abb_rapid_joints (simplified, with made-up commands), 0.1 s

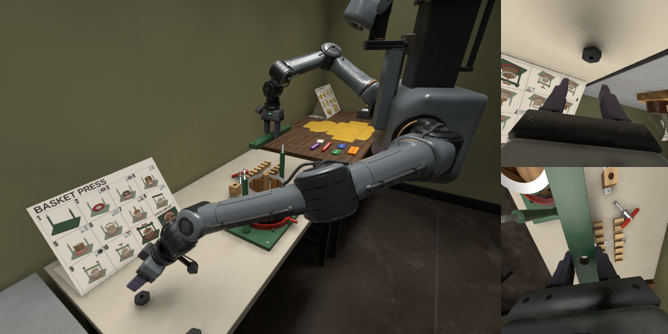R joints 131 33 -124 101 -74 31 -97, 501 -218 286, 0 0 -100, 93 -35 0, 40. L joints 92 48 -121 59 -25 0 113, 744 491 101, 67 4 -74, -6 100 1, 58. Torso joints 347. Base. Camera 320 890 664, 23 -87 -44, -97 -24 -2
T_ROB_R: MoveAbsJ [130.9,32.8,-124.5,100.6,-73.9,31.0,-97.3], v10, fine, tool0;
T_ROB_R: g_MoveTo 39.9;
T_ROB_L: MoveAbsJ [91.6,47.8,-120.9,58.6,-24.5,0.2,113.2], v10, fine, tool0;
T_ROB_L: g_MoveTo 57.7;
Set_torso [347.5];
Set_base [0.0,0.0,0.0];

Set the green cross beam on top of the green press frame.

T_ROB_R: MoveAbsJ [131.4,26.4,-122.1,98.8,-73.0,34.1,-92.3], v300, fine, tool0;
T_ROB_R: g_MoveTo 0.0;
T_ROB_L: MoveAbsJ [87.3,46.2,-120.7,54.3,-19.1,1.1,112.8], v200, fine, tool0;
